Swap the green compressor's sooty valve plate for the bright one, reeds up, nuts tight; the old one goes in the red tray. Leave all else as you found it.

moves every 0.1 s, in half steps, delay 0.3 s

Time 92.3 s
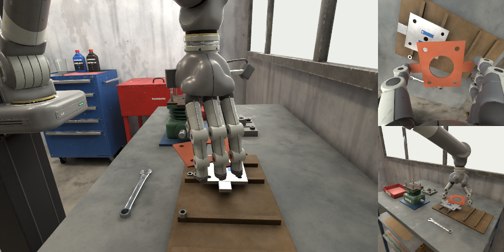C520 R510546348499600500523500403149t500415678i530584679m500587678r470582680e429440390

R512540423498528500500
R510536435498524498500t500508502i500495501m500493502r500499500
R505534460498514498500
R501532484498506498500
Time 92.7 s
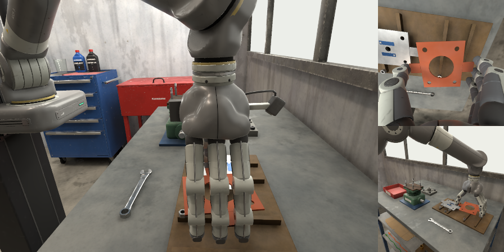C520 R512554330499600500499500400149t500414677i530584679m500586678r470581680e436454380

R502526498
R502520502
R500512502
hold
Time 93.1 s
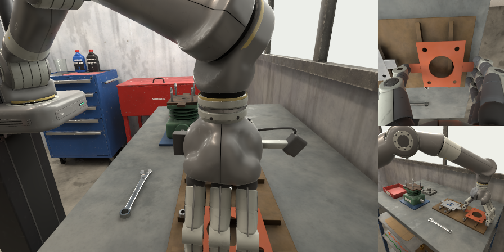C520 R514563318500600500483500401148t500415677i530584679m500586678r470579680e439464375

hold
hold
hold
Rt500504501i500497501m500496501
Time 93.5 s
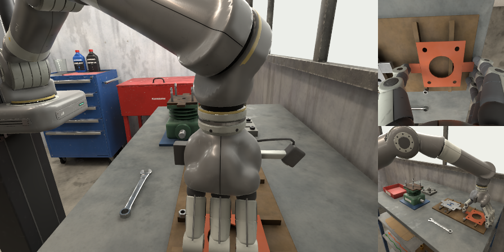C520 R514566318500600500483500401148t500415677i530584679m500586678r470579680e440465375

R500498500500498500500t500499500i500500501m500500501
Rt500499500i500502500m500502500r500502500
R500498500500502500500t500497500i500503500m500503500r500503500
R500484500t500497500i500504500r500504500
R499466504500498500500t500496500r500504500
R496456520500492500500i500502500r500505499
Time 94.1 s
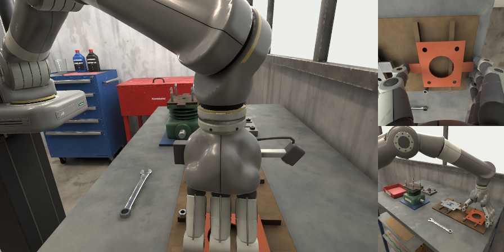C520 R514566318500600500484500401152t500413677i530585679m500588678r470580680e440465375

R495456540500484502500t500498500r500505499
R493456572500472502500
R489454598500462500500r500503499
R484452609500458500500e461422546
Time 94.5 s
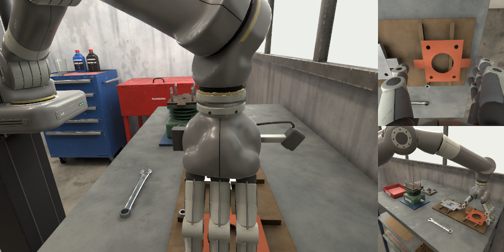C520 R514560320501600500486500401152t500409676i530590679m500590678r470586680e438461377

R484454611502458502500t500500499i500501499
R486456609502456502500
R488456612502456500500
R486454613502458502500t500499500
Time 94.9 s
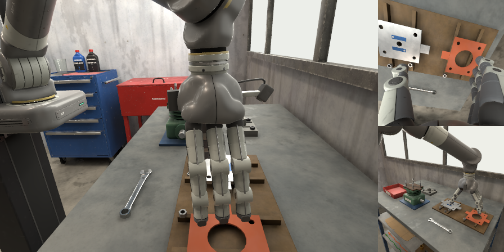C520 R511550339501600499512499401152t500408676i530590679m500590678r470590679e432445387

R484454611502458502500
R486456609502456502500
R486454609502456502500
R486454609502458502500
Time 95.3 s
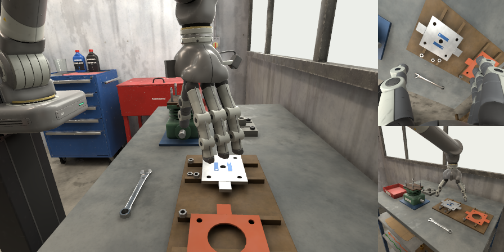C520 R508540364501600499545499411152t500408676i530591678m500590678r470590678e423432398

R486454611502458500500
R486456611502456500500e468478531
R486460611502456502500
R486476613500456502500
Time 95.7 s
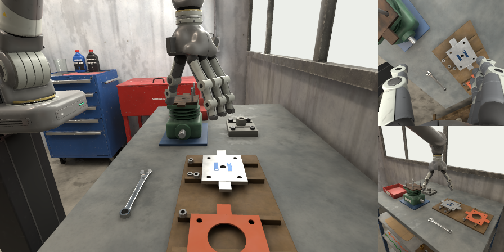C520 R505529389500600499572499431152t500407676i530591678m500590678r470590678e415423408

R487492618500456500500
R488506614502456500500
R488516601502460502500
R491518574502470502500
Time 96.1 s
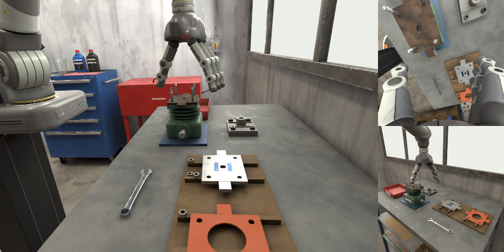C520 R501521414500600499591499459152t500407676i530591678m500590678r470590678e408419416

R494512546502482500500
R496506520
hold
R500500500500500500500
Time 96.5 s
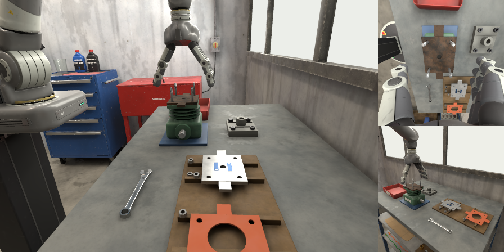C520 R499524435500600499599500486152t500407676i530591678m500590678r470590678e408418421

hold
R500502500t500504500i500495500m500495500r500496500
R500514500t500512500i500487500m500488500r500488500
R500526500i500488500m500488500
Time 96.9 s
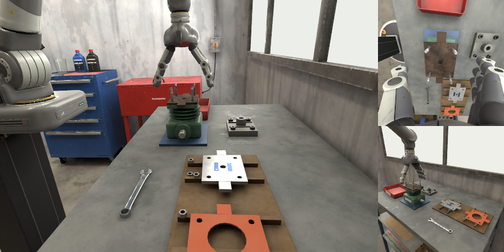C520 R498525439500600500600500492152t500407676i530591678m500590678r470590678e408418421

R500532500t500509499i500488500m500489500r500490499
R500532500t500507499i500489500m500489500r500490499
R500532500t500507500i500495500m500496500r500491500
R500532500t500507500i500496500m500496500r500495500
